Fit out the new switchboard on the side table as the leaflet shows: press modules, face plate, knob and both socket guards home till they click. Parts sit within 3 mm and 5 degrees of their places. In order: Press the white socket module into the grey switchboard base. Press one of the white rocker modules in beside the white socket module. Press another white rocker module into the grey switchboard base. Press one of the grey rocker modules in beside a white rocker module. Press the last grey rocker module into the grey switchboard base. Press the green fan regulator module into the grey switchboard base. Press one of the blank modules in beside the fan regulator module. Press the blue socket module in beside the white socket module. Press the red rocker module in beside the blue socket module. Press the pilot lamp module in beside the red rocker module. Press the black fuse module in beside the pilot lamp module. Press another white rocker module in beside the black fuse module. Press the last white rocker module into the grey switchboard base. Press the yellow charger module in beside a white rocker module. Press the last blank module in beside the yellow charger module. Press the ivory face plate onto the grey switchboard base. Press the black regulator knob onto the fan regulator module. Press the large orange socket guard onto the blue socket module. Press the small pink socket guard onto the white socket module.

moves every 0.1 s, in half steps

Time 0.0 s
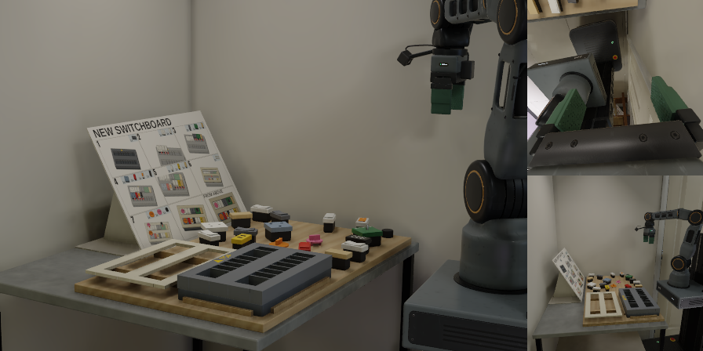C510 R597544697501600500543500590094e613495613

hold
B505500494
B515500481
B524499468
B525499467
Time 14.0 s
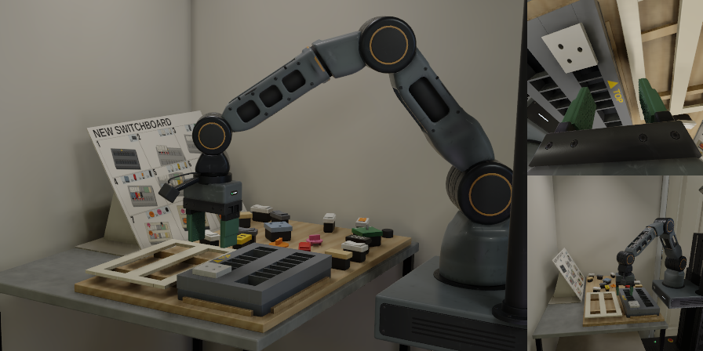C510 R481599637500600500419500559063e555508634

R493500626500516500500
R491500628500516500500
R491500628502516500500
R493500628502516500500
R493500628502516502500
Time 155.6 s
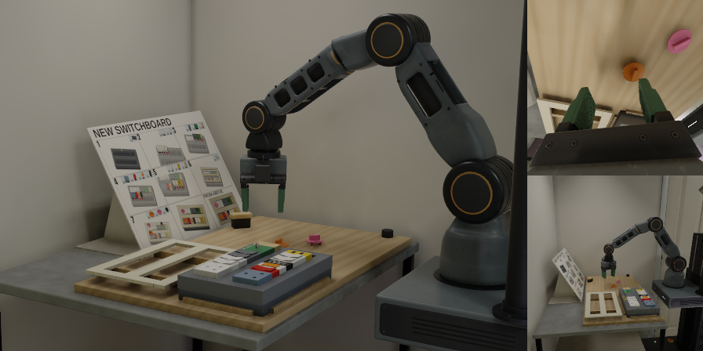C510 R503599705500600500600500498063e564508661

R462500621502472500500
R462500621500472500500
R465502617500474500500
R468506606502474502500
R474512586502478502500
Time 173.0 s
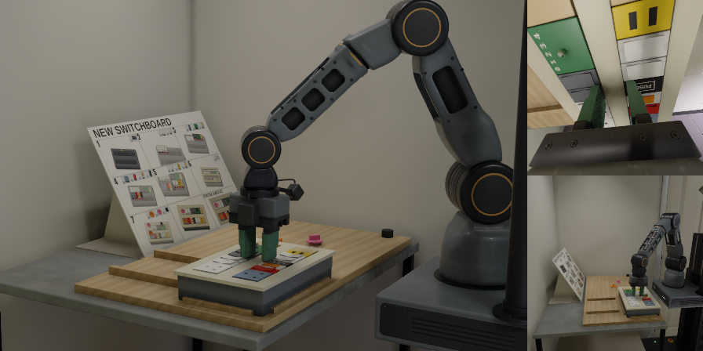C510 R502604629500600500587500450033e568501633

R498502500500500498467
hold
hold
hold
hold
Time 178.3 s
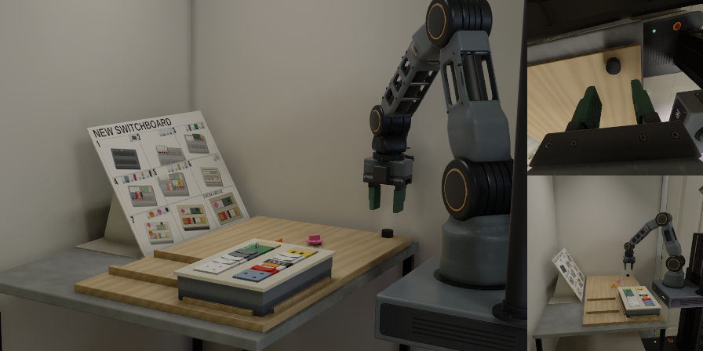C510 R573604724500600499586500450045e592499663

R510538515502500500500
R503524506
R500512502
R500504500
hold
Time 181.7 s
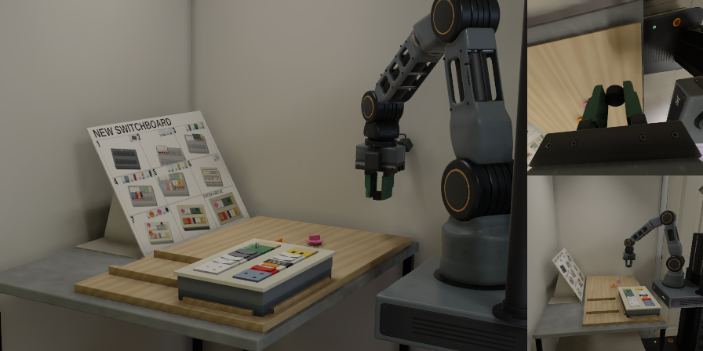C510 R565594716500600501586500450025e594495652

R421496415
R419500411
R419500411
R417500409
R417502409
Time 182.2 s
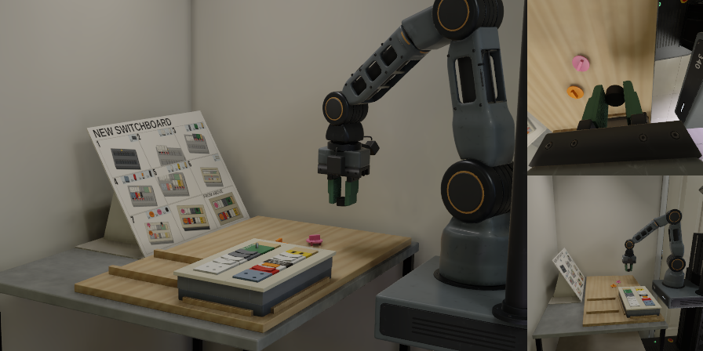C510 R543593693501600501586500450025e593494644

R417502409
R419502411
R417502409
R417500409
R417500409
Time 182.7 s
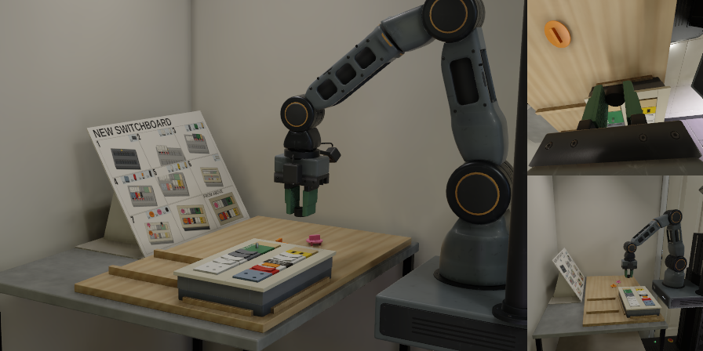C510 R520593668501600501586500450025e585495641

R421502415498498500500
R429502424
R442504438
R460508454
R475510473
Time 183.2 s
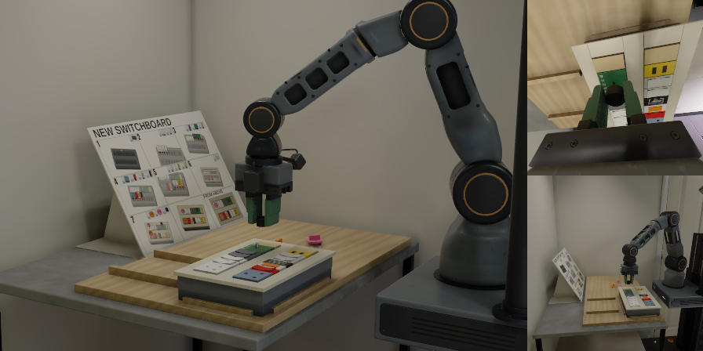C510 R503594649501600501587500450025e574498639

R487510489
R496506496
hold
hold
hold
R500502502
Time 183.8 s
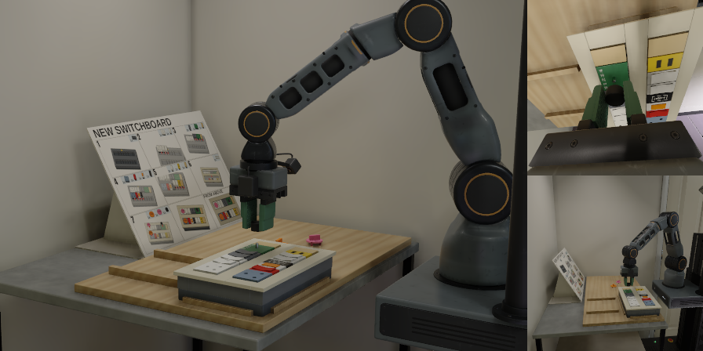C510 R501595648500600500587500450025e572499638

R498506502
R498510502
R498510500
R500510500
R500512500
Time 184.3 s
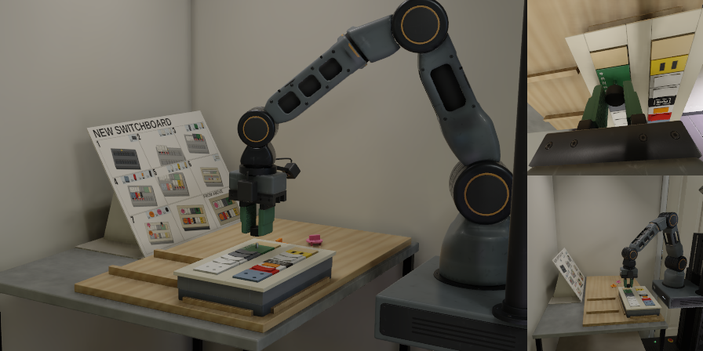C510 R501597648500600500587500450025e571499639

R500512500
R500512500
R500510500
R500510500
R500512500
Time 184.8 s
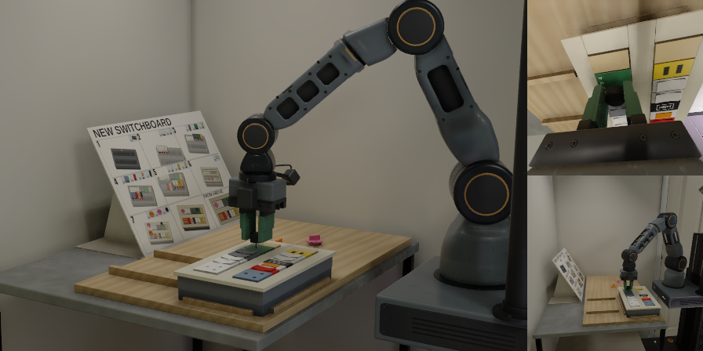C510 R501600648500600500587500450025e569500639

R500512500
R500512500
R500510500
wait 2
R500500500
R500502500
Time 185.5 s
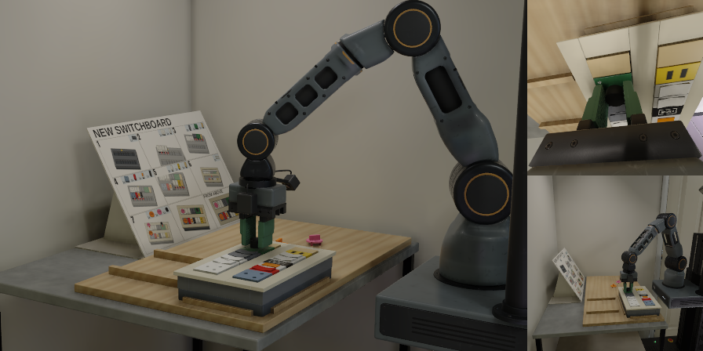C510 R501603648500600500587500450025e567501639

R500504500
R500506500
R500510500
R500514500
R500518500
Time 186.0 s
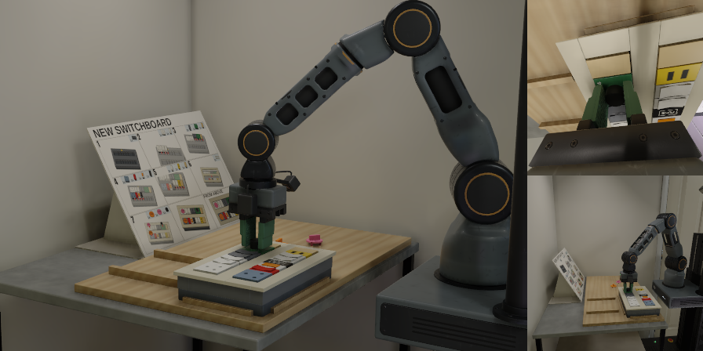C510 R501603648500600500587500451025e567501639

R500520500
R500524500
R500528500
hold
R500520500
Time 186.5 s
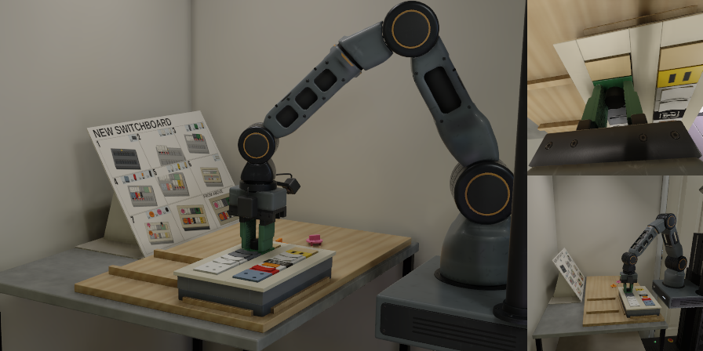C510 R501605648500600500587500450025e566501639

R500508500
R500498500
R500494500
hold
R500492500
hold
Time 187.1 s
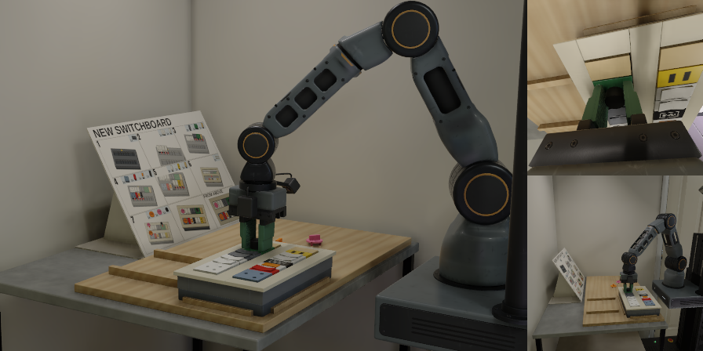C510 R501604648500600500587500450025e567501639

hold
hold
R500500500
hold
hold
hold
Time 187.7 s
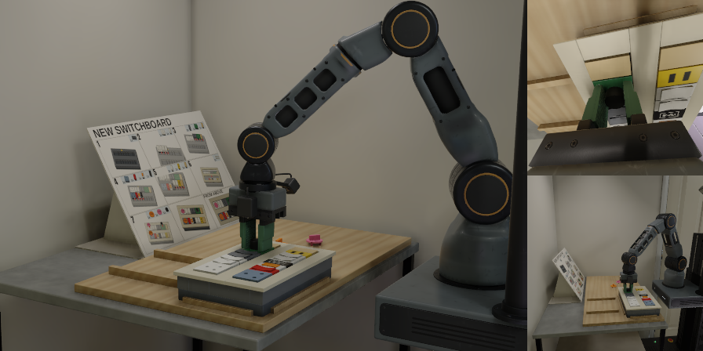C510 R501605648500600500587500450025e567501639

R502496500500500500529
hold
hold
hold
hold
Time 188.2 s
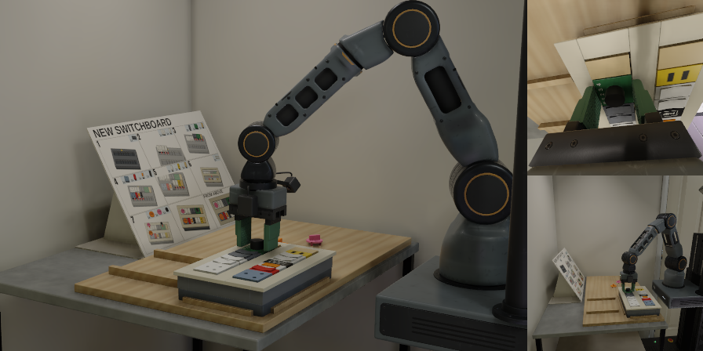C510 R501604648500600500587500450052e567501639

hold
hold
R500494500
R498486502
R499476506
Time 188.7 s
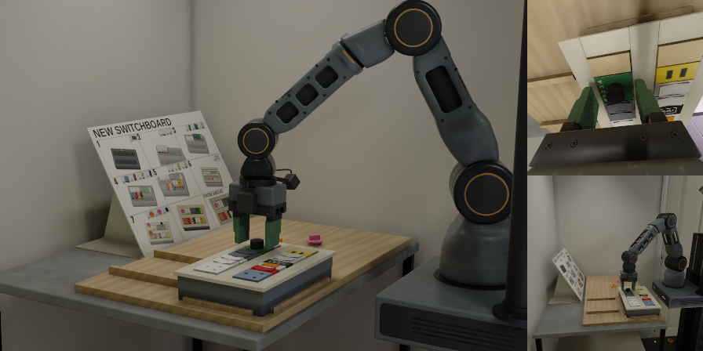C510 R501602648500600500587500451054e568501639

R501470510
R505474528500502500500
R506482550
R507492574500504500500
R511500593500504500500
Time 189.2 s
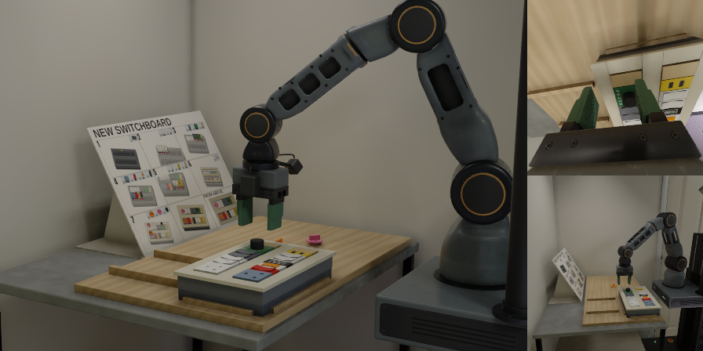C510 R502597661500600500586500448054e571500642

R512510603500504500500
R512522603500504500500
R509538590500504500500
R508550570
R505556546502502500500
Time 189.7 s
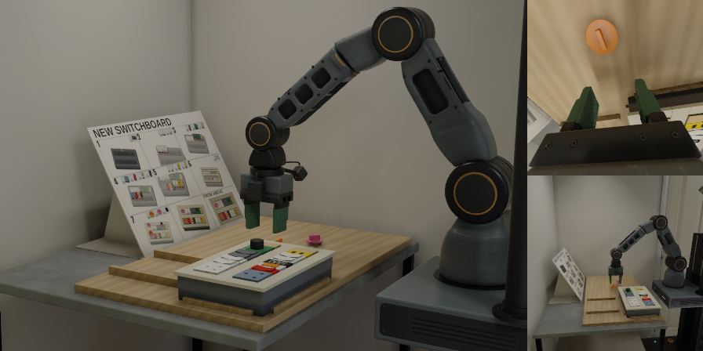C510 R506606685500600499584500446054e566504653

R503554524
R501540508
R500526502
R500512500
hold
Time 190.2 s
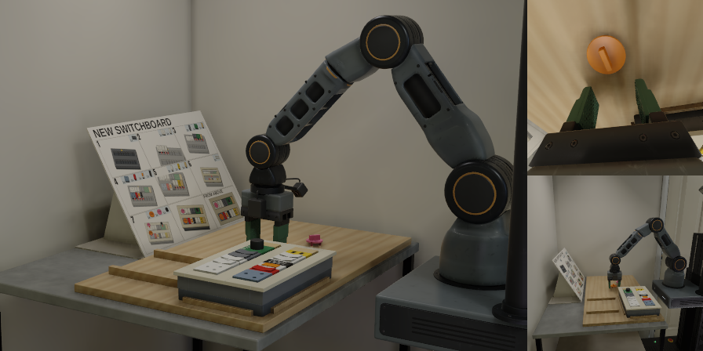C510 R506614687500600500584500445054e561508656

hold
R503502506500498500469
R510504515500494500500
R515502526500490500500
R520502534500486500500
R522502536500484500500
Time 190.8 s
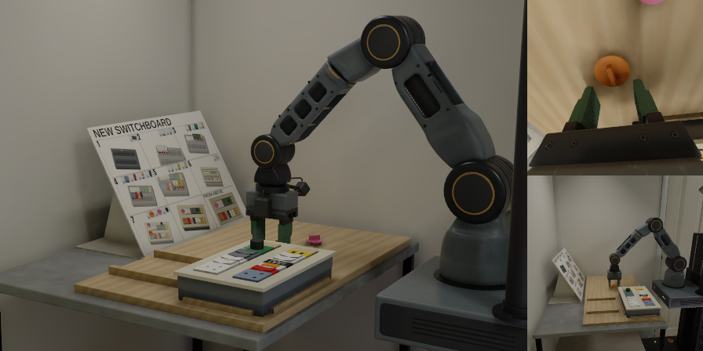C510 R509615692500600500588500452045e562508659

R522504536502486500500
R517504528502488500500
R512504519500492500500
R505506509
R502506502
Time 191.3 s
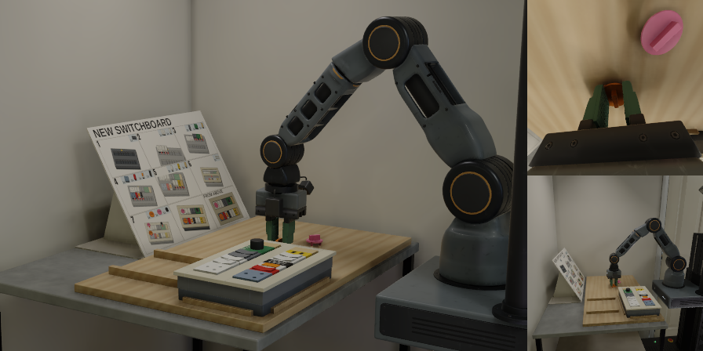C510 R513616698500600500592500460023e564508662

R500506500
hold
hold
R500506500500500500477
hold
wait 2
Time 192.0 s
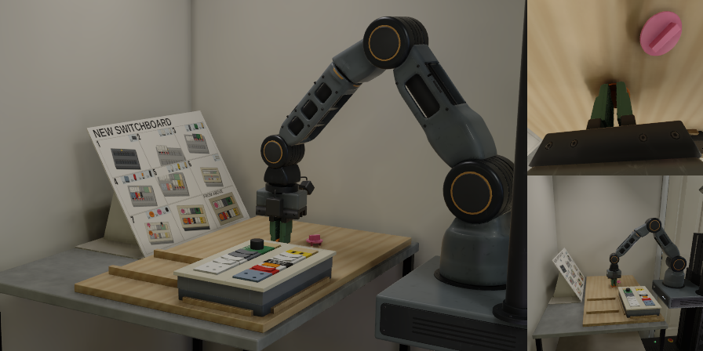C510 R513616699500600500592500460006e564508662

hold
hold
R500500498
R500490498
R500466498
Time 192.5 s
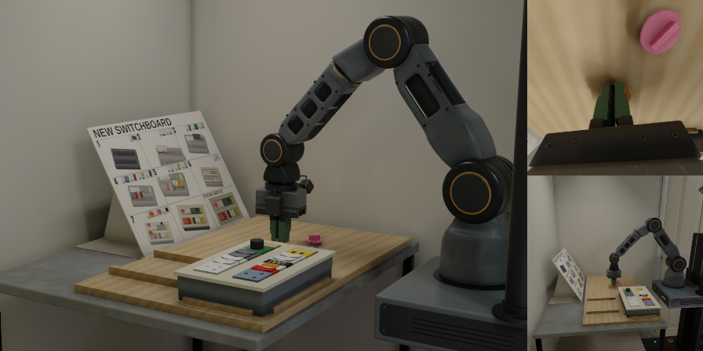C510 R513615698500600500592500460005e564508661

R500440500
R499426492500492500500
R498422480500480498500
R496436462500464498500
R493458444500446500500
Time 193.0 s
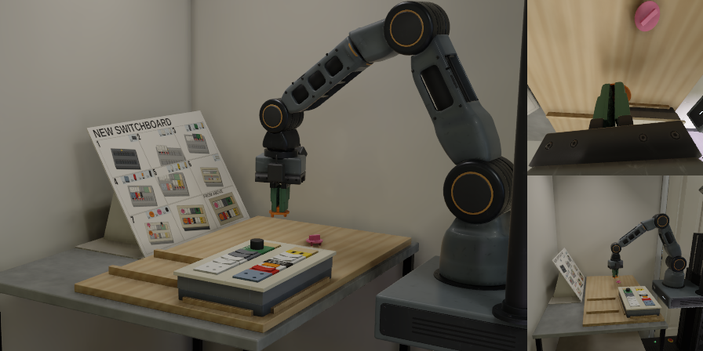C510 R512596692500600500598500480005e572501654

R490478429500430500500
R488492417500422500500
R487500411498420500500
R487500409498418500500
R489500409500418500500
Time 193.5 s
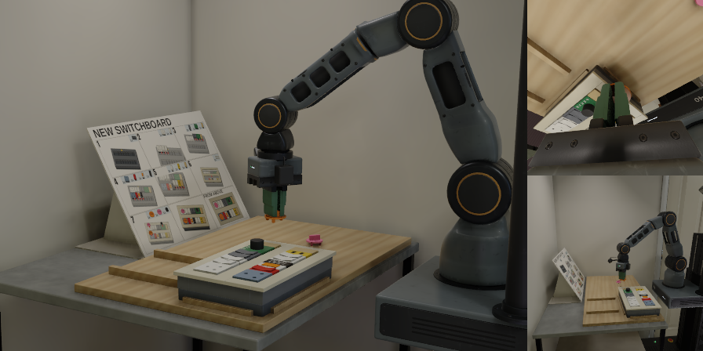C510 R509594669500600500585500553005e576498645

R489500411500420500500
R487500409498418500500
R485500411498418500500
R487500411500420500500
R487500409500420500500
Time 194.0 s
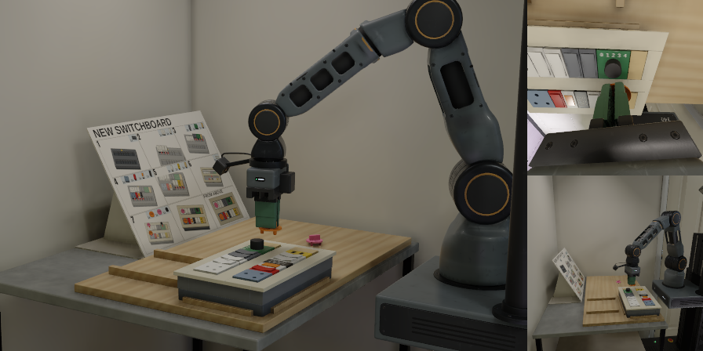C510 R505594644500600501522499598005e576497638

R487500409498418500500
R487500411498418500500
R487500409500418500500
R487500409500420500500
R488500413498420500500
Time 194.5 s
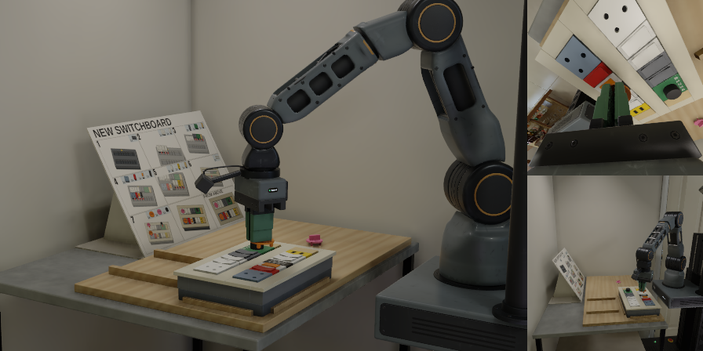C510 R502594621500600501453499588005e573498631

R489500421498424500500
R490504435498436500500
R492508451500452500500
R496508470500468500500
R498508486498486500500
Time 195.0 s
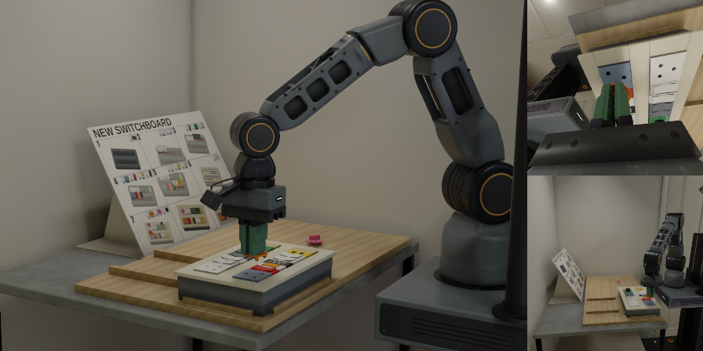C510 R499595605500600501414500551005e569501625

R500506496498496500500
hold
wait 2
R496504500
R494508499500502500500
R496510498
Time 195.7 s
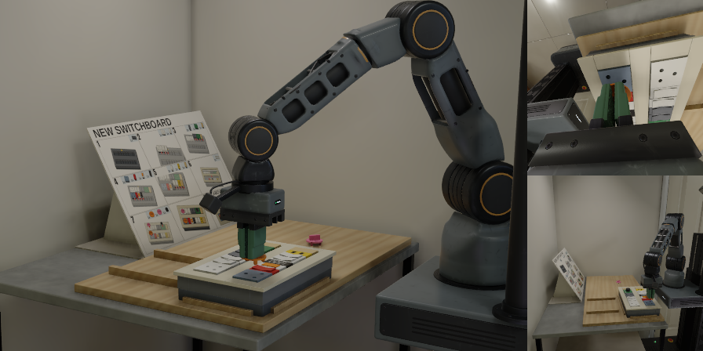C510 R499596604500600500413500550005e568501625

R498510498
R500510500
R500510500
R500512500
R500512500
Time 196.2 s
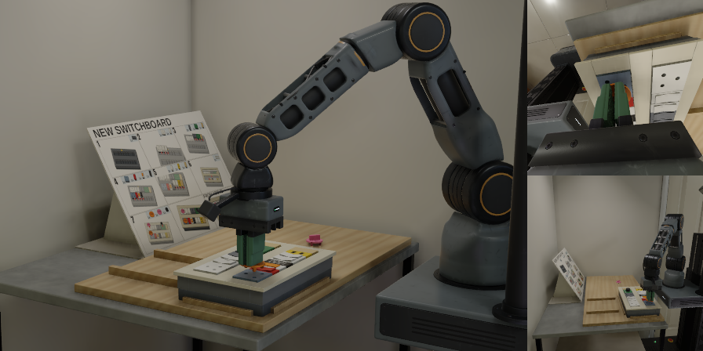C510 R498599604500600500414500550005e566502624

R500510500
R500510502
R500512502
R500512500
R500510500
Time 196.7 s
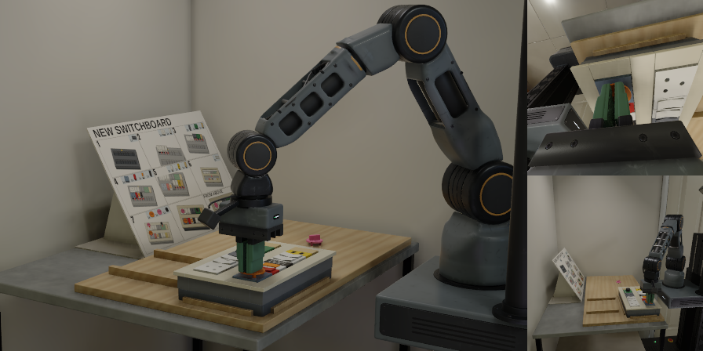C510 R498603604500600500414500550005e565503624

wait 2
R500500500
hold
R500502500
R500504500
R500508500
R500512500
R500516500
R500520500500500500500
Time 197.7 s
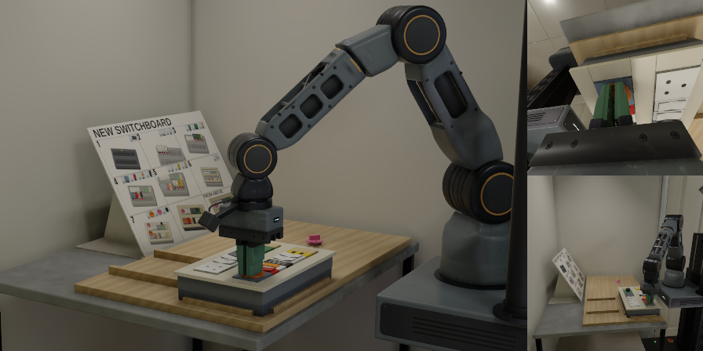C510 R498604604500600500414500550005e564503623

R500524500
R500526500
R500530500
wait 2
R500518500
R500506500
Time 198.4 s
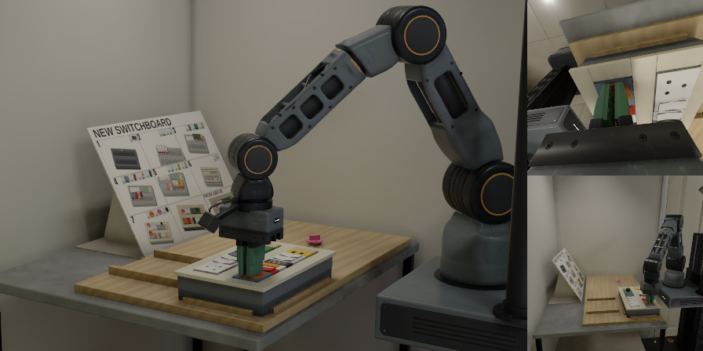C510 R498604604500600500414500550005e564504623

R500502500
R500500500
hold
hold
hold
R500498500
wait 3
R500498500500500500540
R500498500500500500540
R500498500500500500540
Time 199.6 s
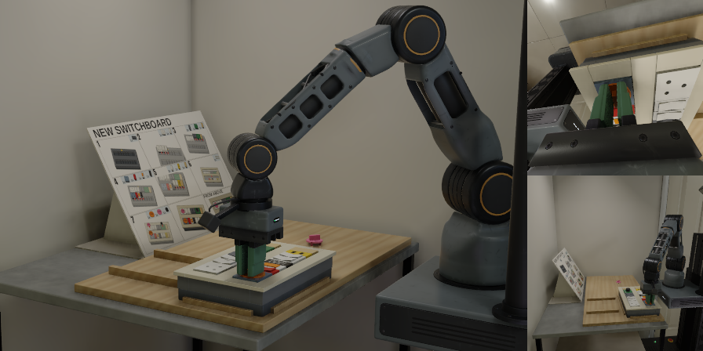C510 R498604604500600500414500550015e564503623

R500500500500500500540
R500500500500500500535
hold
hold
hold
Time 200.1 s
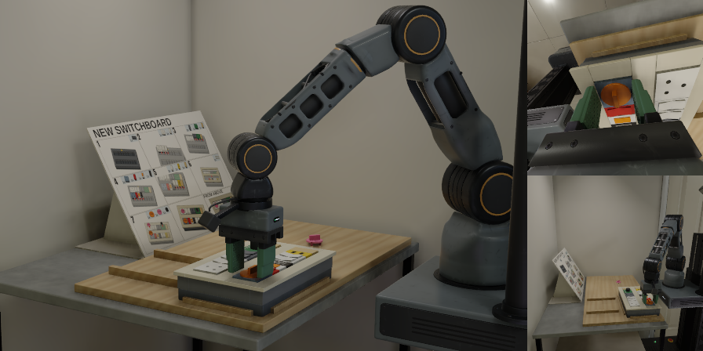C510 R498604604500600500414500550051e564503623

hold
hold
R500496500
R500490500
R502480504500502500500
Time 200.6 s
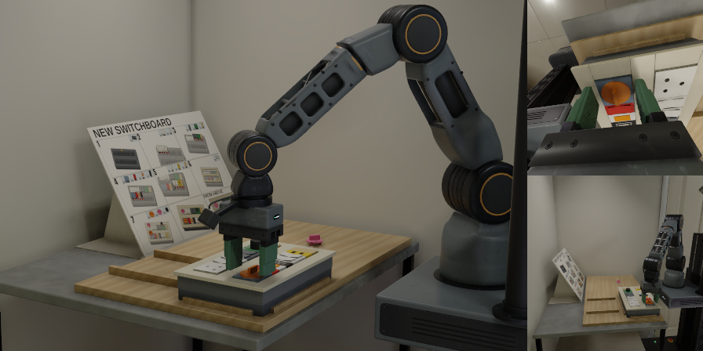C510 R498602604500600500414500550054e565503624

R505470511500504500500
R511472527500508500500
R520482548500512500500
R529492573500518500500
R539498594500524500500
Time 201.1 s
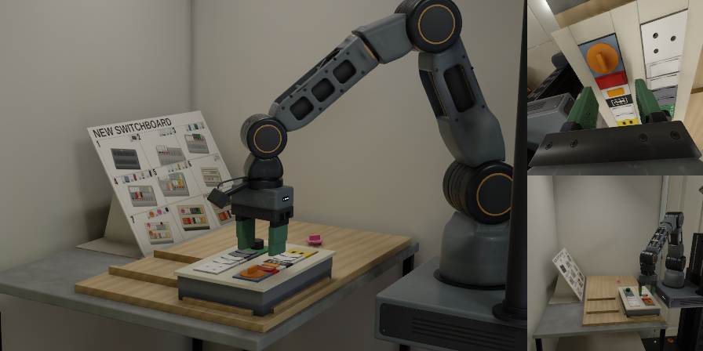C510 R504597617500600500420500561054e572499629

R545500605500526500500
R548500613500526500500
R548500615500526500500
R548500615502528500500
R550502615502528498500
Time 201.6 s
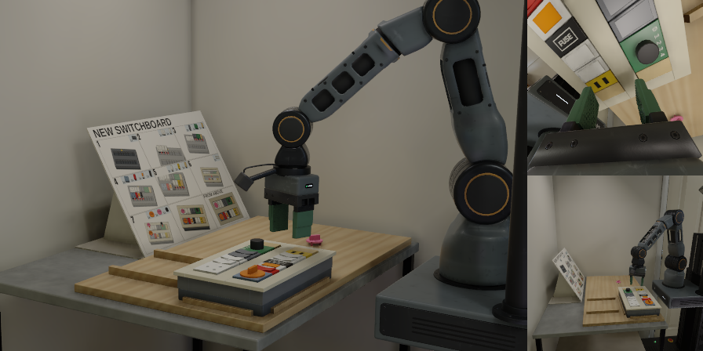C510 R516597645499600499437500577054e584495637

R550502615502526498500
R548500615502526500500
R548500615502528500500
R548500617502528500500
R546500617502526500500
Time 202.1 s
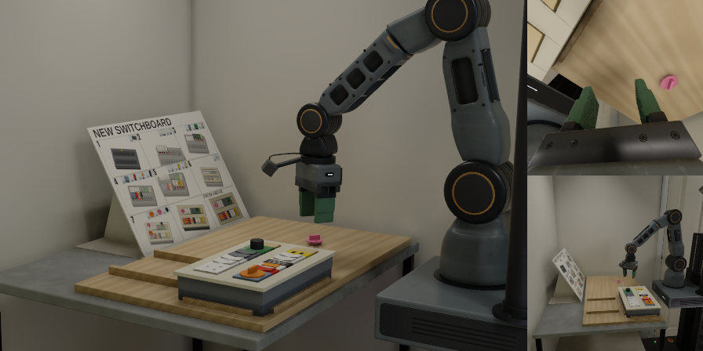C510 R532597680499600499461500592054e588494643

R546504615502526498500
R548512613502526498500
R542526602502524500500
R534544585502522500500
R523556560502516498500
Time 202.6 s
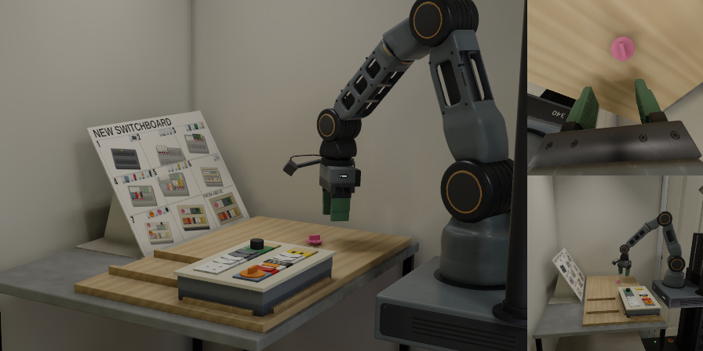C510 R542603704499600499481501598054e584498655

R512560537502508498500
R506550517502504500500
R503534506
R500518502
R500506500
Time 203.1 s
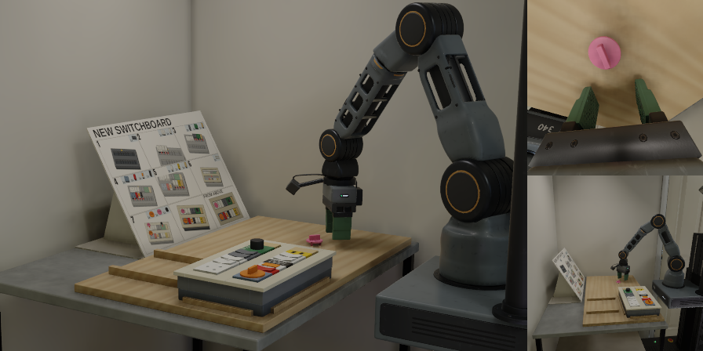C510 R544614709500600500486500599054e580502663

hold
hold
hold
R490502499500496500469
R481502496500494500500
R469504494500490500500
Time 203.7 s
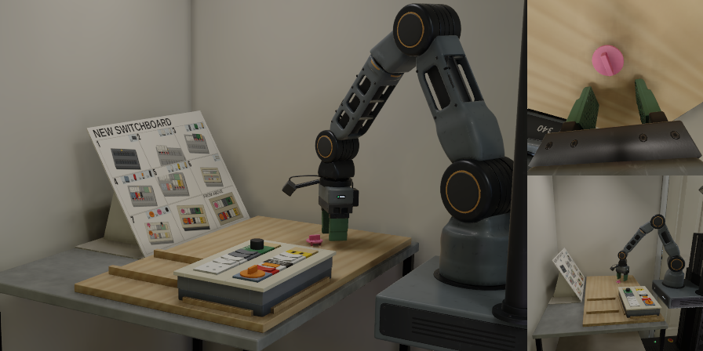C510 R542614709500600500482500598054e578502663

R461502493500486500500
R454502489500484500500
R456502489500484500500
R467504492500488500500
R477504497500492502500
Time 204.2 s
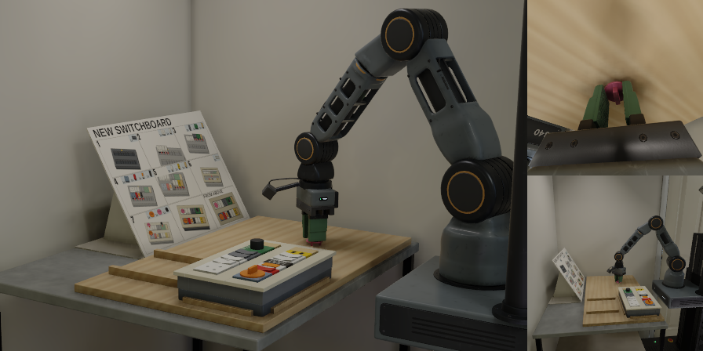C510 R531615706500600500469500595023e573504664

R490506499
R496506500500498500500
hold
hold
R500506500500500500477
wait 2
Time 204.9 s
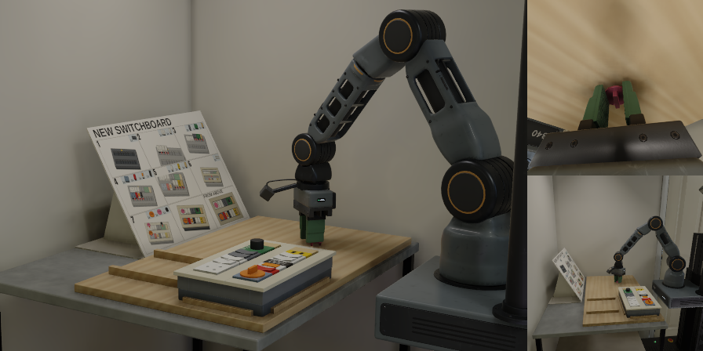C510 R530616706501600500468500595022e572505664

hold
hold
hold
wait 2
R500500500
R500488500
